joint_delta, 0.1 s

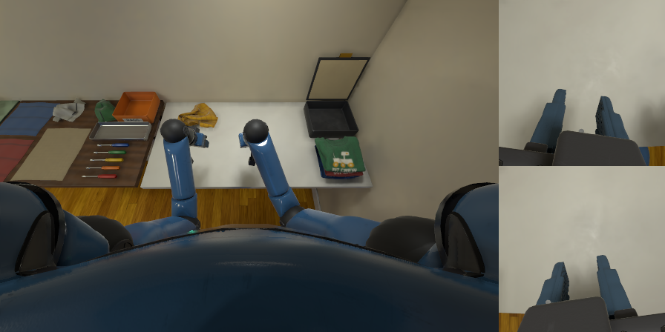R joints -30 15 116 -9 -106 16, 513 0 192, 43 8 -90, 18 -98 0, 34. L joints 2 7 126 6 -109 -9, 513 211 192, 43 -8 -90, -17 -99 1, 37. Torso joints 670. Base. Head 0 63. Camera 93 0 796, 46 0 -89, 0 -100 0

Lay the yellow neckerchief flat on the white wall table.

R499501499499500501500 L502500500501500499500 B531529500
